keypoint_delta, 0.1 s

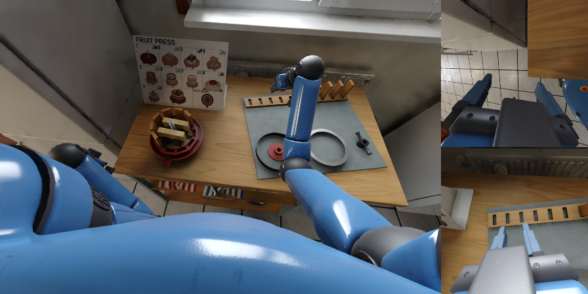R 248 529 575, -10 83 54, 99 1 17, 36. L -476 618 253, -30 92 27, 87 38 -32, 94. Base. Camera 686, 0 88 48, 100 0 0

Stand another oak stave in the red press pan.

R547504518509503500510502493 L500500500 B500500500
